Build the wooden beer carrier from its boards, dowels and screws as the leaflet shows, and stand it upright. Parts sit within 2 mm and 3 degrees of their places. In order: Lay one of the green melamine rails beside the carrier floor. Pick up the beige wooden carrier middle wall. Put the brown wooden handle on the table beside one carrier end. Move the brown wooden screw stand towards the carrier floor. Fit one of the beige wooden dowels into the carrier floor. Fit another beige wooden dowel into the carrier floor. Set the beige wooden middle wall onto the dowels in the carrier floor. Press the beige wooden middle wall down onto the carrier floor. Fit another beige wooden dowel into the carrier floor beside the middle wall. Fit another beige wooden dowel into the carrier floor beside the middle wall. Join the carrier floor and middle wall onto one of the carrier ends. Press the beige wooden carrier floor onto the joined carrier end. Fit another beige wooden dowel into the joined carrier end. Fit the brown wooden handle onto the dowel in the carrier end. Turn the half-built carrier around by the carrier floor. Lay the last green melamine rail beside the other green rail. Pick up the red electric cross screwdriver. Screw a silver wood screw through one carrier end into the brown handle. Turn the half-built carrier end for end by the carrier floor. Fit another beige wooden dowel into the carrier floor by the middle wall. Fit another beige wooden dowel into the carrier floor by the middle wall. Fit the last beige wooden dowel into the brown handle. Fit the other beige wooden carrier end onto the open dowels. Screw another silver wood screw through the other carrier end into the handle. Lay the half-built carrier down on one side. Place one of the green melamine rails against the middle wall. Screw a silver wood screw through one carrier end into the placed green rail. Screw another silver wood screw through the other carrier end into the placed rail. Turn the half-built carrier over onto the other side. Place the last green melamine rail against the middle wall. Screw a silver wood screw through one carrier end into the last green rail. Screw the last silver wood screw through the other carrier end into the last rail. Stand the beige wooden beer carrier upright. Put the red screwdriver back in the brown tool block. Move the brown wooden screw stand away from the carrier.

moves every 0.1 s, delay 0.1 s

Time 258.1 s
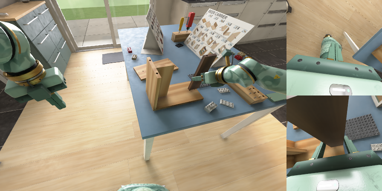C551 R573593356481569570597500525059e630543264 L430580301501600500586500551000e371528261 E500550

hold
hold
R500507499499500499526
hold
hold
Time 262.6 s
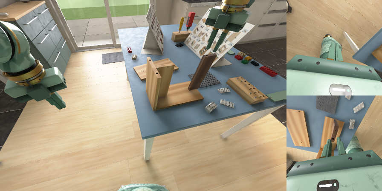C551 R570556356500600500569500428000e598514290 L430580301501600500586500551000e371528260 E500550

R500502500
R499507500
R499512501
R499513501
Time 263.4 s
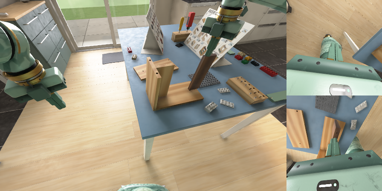C551 R569562356500600500569500428000e600518291 L431580301501600500586500551000e371528261 E500550

R501519500
R501521500
R501520500
R501519500
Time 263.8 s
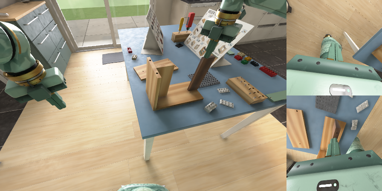C550 R569564357500600501569501428000e600519291 L431580301501600500586499551000e371528261 E500550

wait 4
R502518501
hold
hold
hold
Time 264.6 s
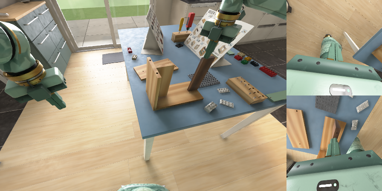C550 R569564357500600501569501428000e600519292 L431580301501600500586499551000e371528261 E500550

R501513500
R501507500
R500502499
R500499499
R500503499
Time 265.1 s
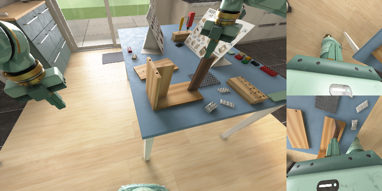C551 R569564356500600500569500428000e600519291 L430580301501600499586500551000e371528260 E500550

R500509499
R500514499
R501518499
hold
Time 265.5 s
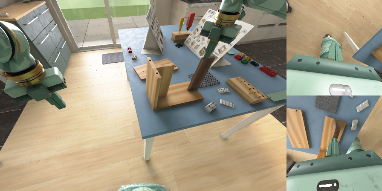C550 R569565357500600501569501428000e600519292 L431580301501600500586499551000e371528261 E500550

hold
hold
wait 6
R501506500
R501494499
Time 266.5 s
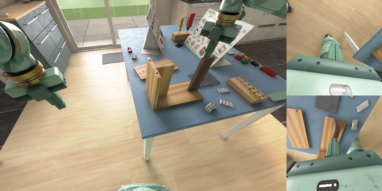C551 R569564356500600501569501428000e600519291 L431580301501600500586500551000e371528261 E500550

R501480494
R500467484
R500474467
R501487454
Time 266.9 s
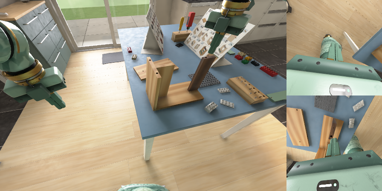C551 R569555349500600500569500428000e604513287 L431579301501600500586499551000e371528260 E500550

R502494447
R502495445
R501495444
R500495445
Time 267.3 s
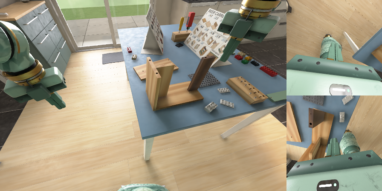C551 R570553327500600501569500428000e618514274 L430580301501600500586500551000e371528260 E500550

R500495446
R501495448
R501497457
R501497468
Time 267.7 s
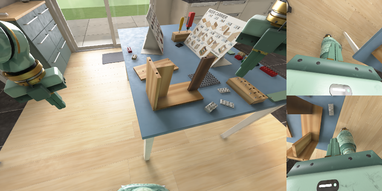C551 R570551306500600501569500428000e626515263 L430580301501600500586500551000e371528260 E500550

R500499482
hold
hold
hold
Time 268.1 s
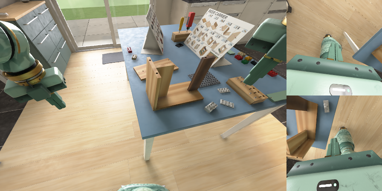C551 R570550301500600500569500428000e627516261 L430580301501600500586500551000e371528260 E500550

hold
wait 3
B500502497
B499507490
R499500499 B497514480
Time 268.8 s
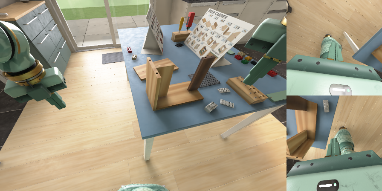C551 R570551301500600500569499428000e627516261 L430580301501600500586500551000e370528260 E500550

B495521469
B494528458
B494535449
B493541440
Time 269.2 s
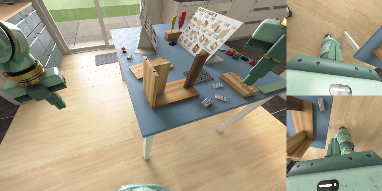C551 R570551301500600500569500428000e626516258 L430580301501600500586500551000e370528263 E500550

B492546433
B492550427
B492553422
B491555419
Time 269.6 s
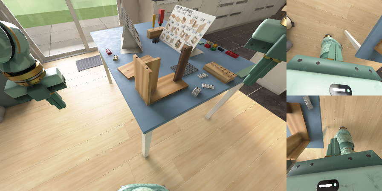C551 R570551301500600500569500428000e627516262 L430580301501600500586500551000e371528261 E500550

B491555419
B491555419
B491554421
B492552424
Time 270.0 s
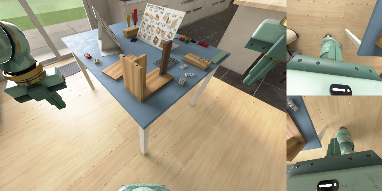C551 R570551301500600500569500428000e627516262 L430580301501600500586500551000e371528261 E500550

B492549429
B493543436
B493538444
B494532453
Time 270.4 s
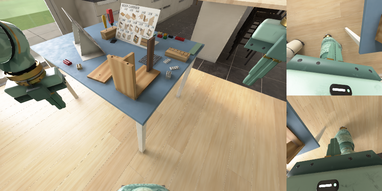C551 R570551301500600500569500428000e627516259 L431580301501600500586500551000e370528263 E500550

B495525463
B496518474
B498511485
hold
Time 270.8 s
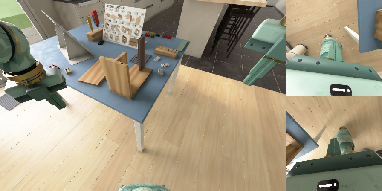C551 R570551301500600500569499428000e627516261 L431580301501600499586500551000e371528260 E500550

hold
hold
hold
hold
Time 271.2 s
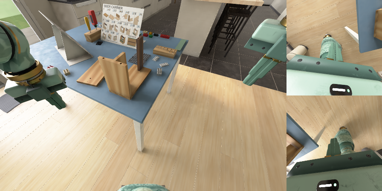C551 R570551301500600500569499428000e627516261 L430580301501600500586500551000e371528260 E500550

hold
hold
R495488502501502503540
R489477504503505506540
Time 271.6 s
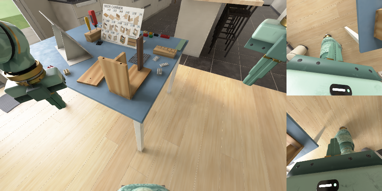C551 R569549302499600500568501427016e627515262 L430580301501600499586500551000e371528260 E500550

R482479507504508509529
R478488510505510512500
R475495512505511514500
R475498512505512515500
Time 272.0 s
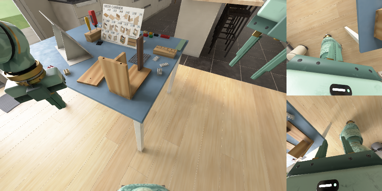C551 R562543305486599507559514420045e626515263 L430580301501600500586500551000e371528260 E500550

R474499511505512516500
R475499511504511516500
R475498512503511516500
R475498512503511516500
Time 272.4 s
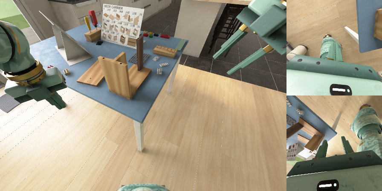C551 R551542310467593516540529413045e626520266 L430580301501600500586500551000e371528260 E500550

R474498511502510517500
R474499511502510517500
R475498511501510517500
R475498511501510518500
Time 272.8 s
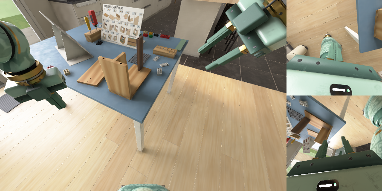C551 R540542315449583525518538409045e626525268 L430580301501600500586500551000e371528260 E500550

R475497511501509518500
R476497511500508518500
R475497511499508518500e499512504
R475497511499508518500e499512504
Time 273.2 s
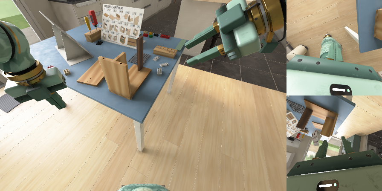C551 R529540321432566533493539408045e625532270 L430580301501600500586500551000e371528260 E500550

R476497511499507518500e498513505
R476497511499507519500
R476497510499506519500
R476498510498505519500
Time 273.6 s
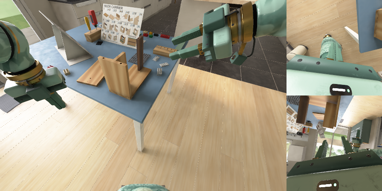C551 R519539325421547539475532409045e623537273 L430579301501600500586500551000e371528260 E500550

R476505510498505519500
R477514510497505519500
R479529509497503517500
R482542507498502515500
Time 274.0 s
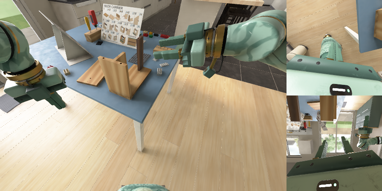C551 R510542329414529542463521410045e621545276 L430579301501600500586500551000e371528260 E500550

R485551505499502513500
R487552504499501511500
R488553504498501509500
R489553504498501509500
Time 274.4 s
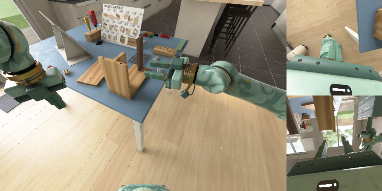C551 R503566332411514543458510410045e615568274 L430579301501600500586500551000e371528260 E500550

R490553504498501509500
R489552504498501509500
R485548506499500508500
R480542509499500507500
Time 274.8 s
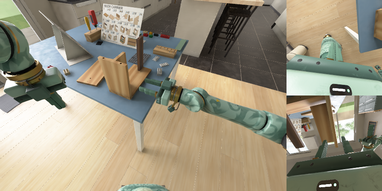C551 R499586334410504544456503410045e611577272 L430579301501600500586500551000e371528260 E500550

R477525512499500505500
R477510511
R485501507
hold
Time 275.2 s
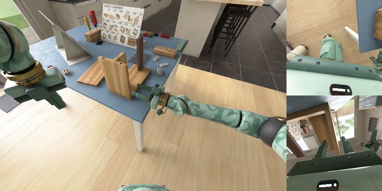C551 R490595339410499543457500410045e601580279 L431579301501600500586500551000e371528260 E500550

hold
hold
hold
hold
R491500505500501500500
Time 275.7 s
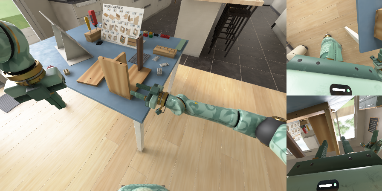C551 R489595339410500544456500410045e600581279 L430580301501600500586500551000e371528260 E500550

R482501510500502501500
R479500510
R482499509
R484499508
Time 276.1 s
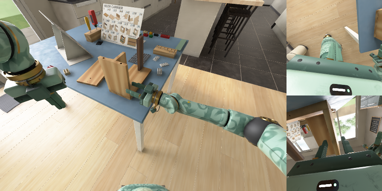C551 R482595343411499545455499411045e594584280 L431580301501600499586500551000e371528260 E500550

R484500508
R484499508
R485499508
R485499508
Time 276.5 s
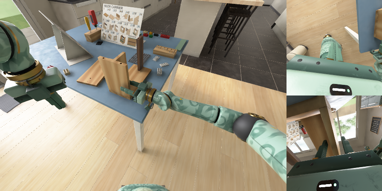C551 R475595346411499545455499411045e587584284 L430580301501600500586500551000e371528260 E500550

R486499507
R491500504
hold
hold
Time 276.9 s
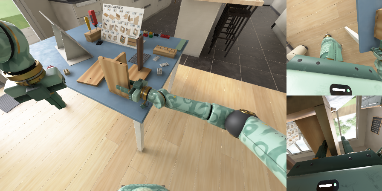C551 R471595349411499545455499411045e581583287 L431580301501600500586500551000e371528260 E500550

R500499499501500500500
R500499500
hold
hold
R500499499500500500460
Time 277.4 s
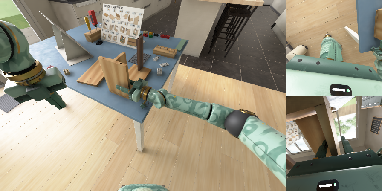C551 R471595349411498545455500411045e581583287 L430580301501600500586500551000e371528260 E500550

R500499499500500500460
R500500499500500500476
hold
hold
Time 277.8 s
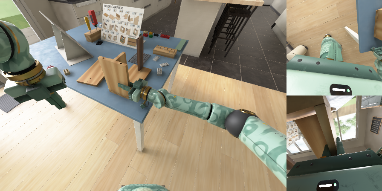C551 R471595349411499545455500411015e581583287 L430580301501600500586500551000e371528260 E500550

hold
R501486500
R502472499
R506455497500501498500e505507492
R511445493502500496500e508502494
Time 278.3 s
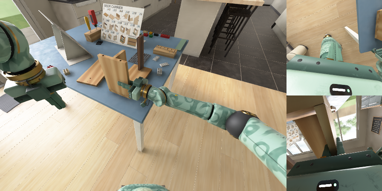C551 R471591349411501545455497411015e582585285 L431580301501600499586500551000e371527260 E500550

R516441492502500495500e512492501
R516443489501499495500e516480509
R518443490501499494500e518471513
R518443489501498493500e519463515
